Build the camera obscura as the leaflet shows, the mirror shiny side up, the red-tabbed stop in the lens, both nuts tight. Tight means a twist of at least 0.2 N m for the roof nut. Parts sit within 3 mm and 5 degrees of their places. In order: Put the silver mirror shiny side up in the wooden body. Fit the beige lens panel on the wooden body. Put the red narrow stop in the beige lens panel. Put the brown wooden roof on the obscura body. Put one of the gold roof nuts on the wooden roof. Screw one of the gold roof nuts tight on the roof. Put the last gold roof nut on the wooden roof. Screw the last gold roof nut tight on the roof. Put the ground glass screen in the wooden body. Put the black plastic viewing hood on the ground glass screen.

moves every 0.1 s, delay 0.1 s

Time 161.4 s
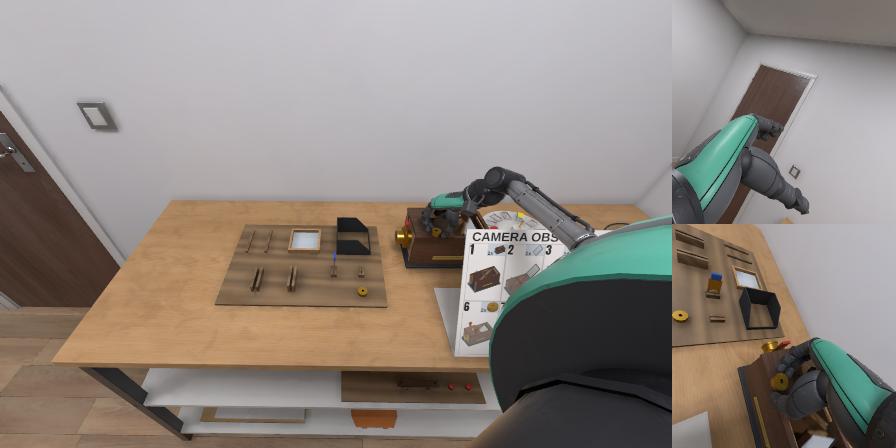C541 R568629393502600499425502566029t515525625i524569625m506568625r490540566l479538558e596572297 L354494254528515595584544469096t515512623i521394624m504394625r487393622l472396602e392578196 E470541

R498499500500461502500
R498498500500478501500
hold
R501499499
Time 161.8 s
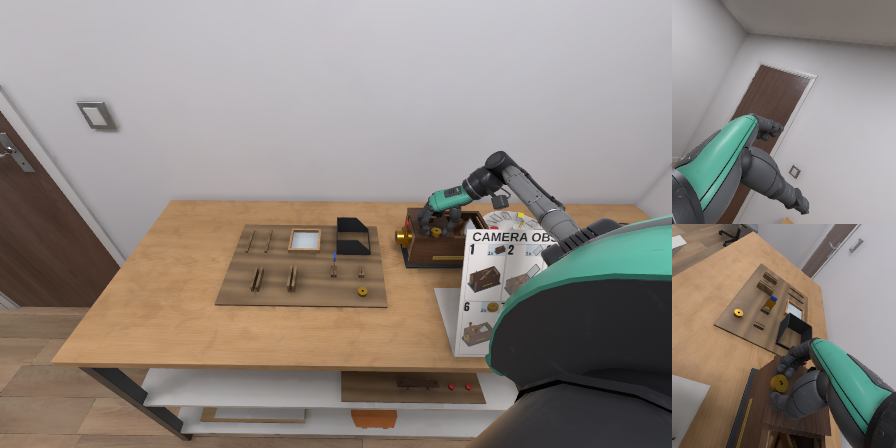C541 R568628393500600500402500518029t515525625i524569625m506568625r490540566l479539559e585568311 L354494254528515595584544469096t515512623i521394624m504394625r487393622l472396602e393578196 E470541

hold
Rt500505500i500496500m500496500
R500500500500501500500t500506500i500495500m500495500
R500500500500502500500t500506500i500495500m500495500
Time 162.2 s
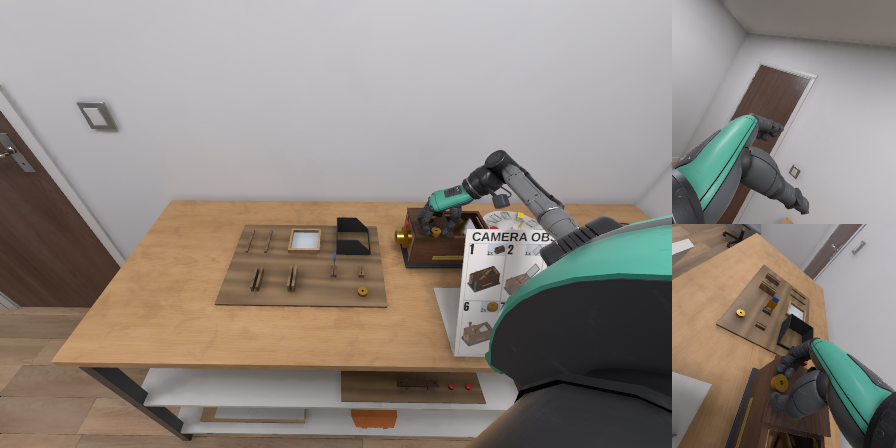C541 R568628393500600500402500518027t515526625i524568626m506568625r490540566l479539559e585568311 L354494254528515595584544469096t515512623i521394624m504394625r487393622l472396602e392578196 E470541

R500500500500502500500t500500499i500494500m500495500
R500500500500502500500i500494500m500498500
R500500500500503500500t500504499i500499499
R501500500500504500500t501511498i499498499m500498499r500500499l500500499
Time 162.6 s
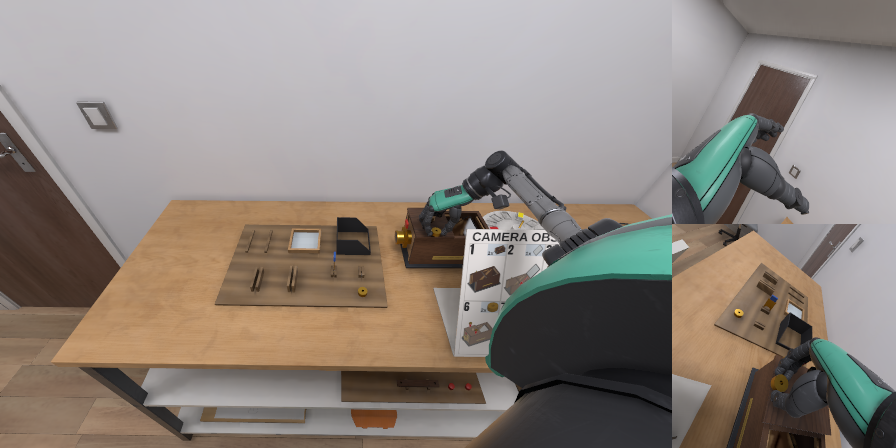C541 R568628393500600500402500521020t515527624i524562626m506563626r490540566l479539559e586569310 L354494254528515595584544469096t515512623i521394624m504394625r487393622l472396602e393578196 E470541

R501500500500508500500t501514497i499497498m500496498r500500497l501500497
R501500501501517499500m500495498
R501500501501532499500i499495498r500500497
R501499501500543499500i499494498r500500497l501500498
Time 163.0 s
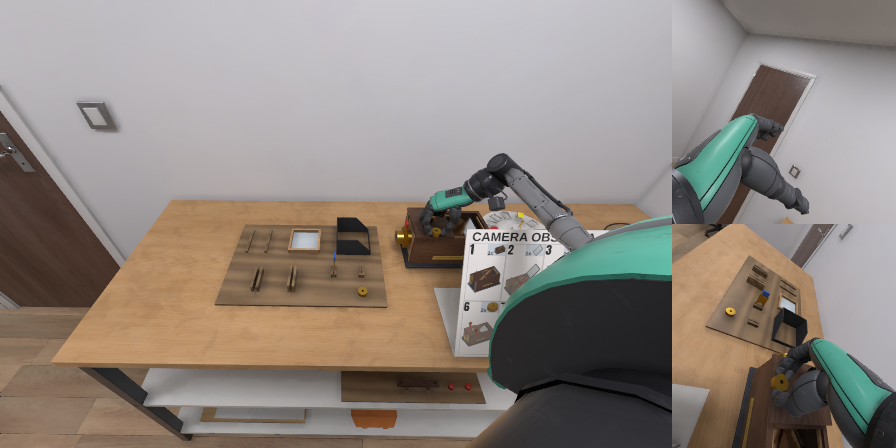C541 R568628393501600500409501541018t515530624i524563625m507563625r490540563l479539557e593571302 L354494254528515595584544469096t515512623i521394624m504394625r487393622l472396602e393578196 E470541

R501499500500547500500t501513497m499494498l500500498
R500500500501547500500t501514496i498492498m499493497r500500497l500500498e509515470
R500500500501547500500r500500497l500500498e495526476
R501500501501548500500l500501498
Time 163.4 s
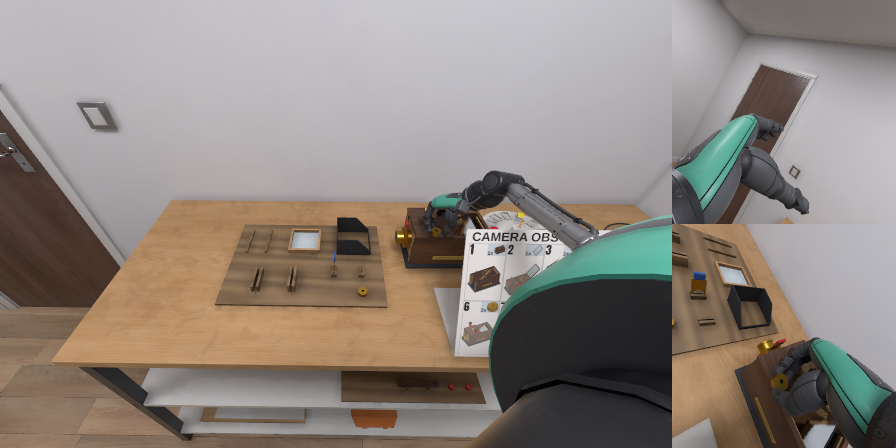C541 R568628393501600499448501585017t515531624i524563625m506563625r490540560l479539555e599574292 L354494254528515595584544469096t515512623i521394624m504394625r487393622l472396602e392578196 E470541

R501501501500549499500r500501498l500501498
R501501500500550499500
R502501500500550499500
R502501500500550499500r499501499l500501499
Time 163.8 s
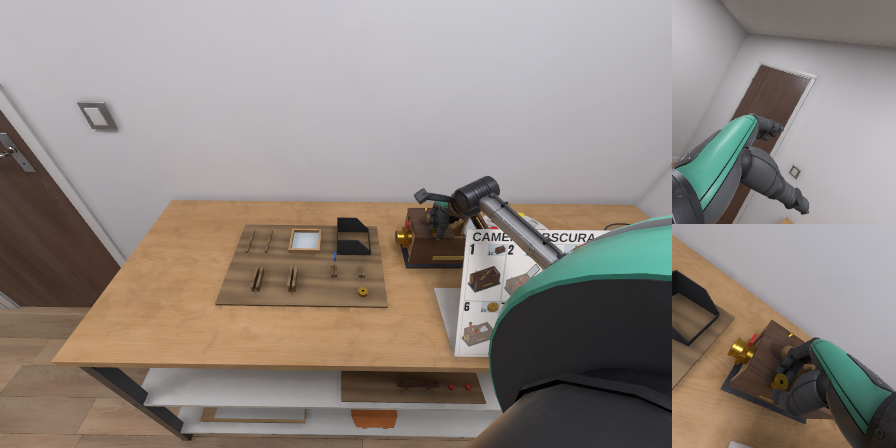C541 R568628393499600500518500598017t515530624i524563625m506562625r491541558l479540552e593583288 L354495254528515595584544469096t515512623i521394624m504394625r487393622l472396602e393578196 E470541

R501501500500550499500
R501501500499550499500
R501501499499550499500m500496499r500501499l500501499
R501501499499550498500
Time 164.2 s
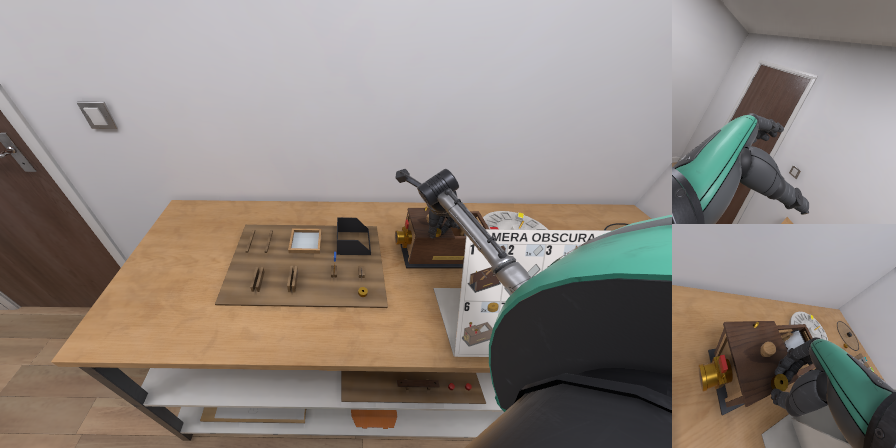C541 R568628393499600501580500560017t515530624i524562625m506561625r490541557l478541551e577590296 L354495254528515595584544469096t515512623i521394624m504394625r487393622l472396602e393578196 E470541

R501501499499550498500
R500501499499546499500
R500501498499528499500
hold
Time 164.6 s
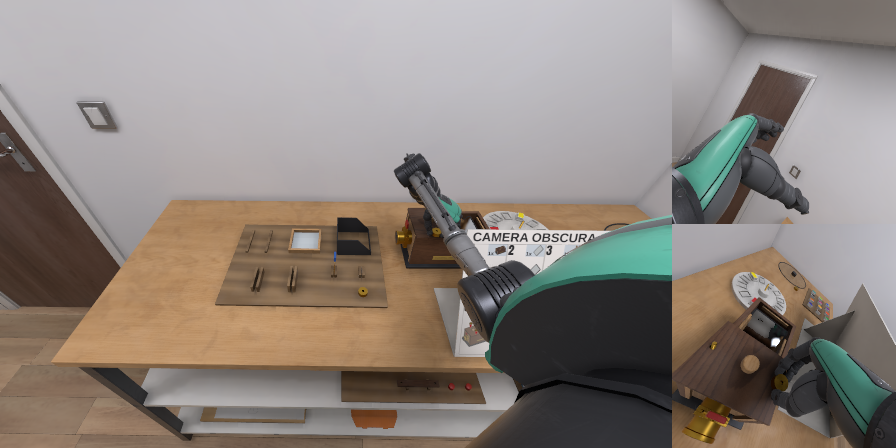C541 R568628393500600501600500490017t515529624i524562625m505561625r490542556l478542551e558585310 L354495254528515595584544469096t515512623i521394624m504394625r487393622l472396602e393578196 E470541

R501501498499501500500
hold
hold
R500500500500500500500
